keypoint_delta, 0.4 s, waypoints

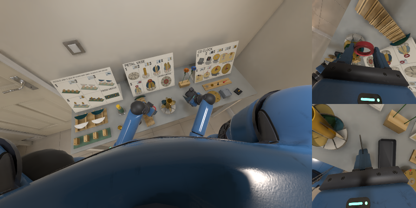R 257 742 396, -26 85 45, 60 -22 77, 1. L -30 684 283, 27 90 33, -77 0 63, 57. Base. Camera 857, 0 90 43, 100 0 0

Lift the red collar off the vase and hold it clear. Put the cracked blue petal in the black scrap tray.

R483508557622514485616509475 L500500501508501492493500504 B500500500
